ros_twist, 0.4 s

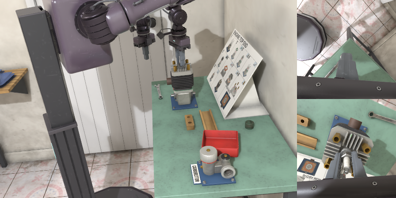R 468 12 208, -1 0 -100, -3 100 0, 20. L 427 321 151, 0 0 -100, 97 25 0, 0. Base. Camera -166 -1191 755, 31 83 -47, 91 -41 -11

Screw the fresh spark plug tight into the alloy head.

right_twist: {linear: {x: 0.000, y: 0.000, z: 0.000}, angular: {x: -0.01, y: -0.01, z: -2.23}}
right_gripper: {position: 0.000}
left_twist: {linear: {x: 0.000, y: 0.000, z: 0.000}, angular: {x: 0.00, y: 0.00, z: 0.00}}
left_gripper: {position: 0.000}
cmd_vel: {linear: {x: 0.000, y: 0.000}, angular: {z: 0.000}}
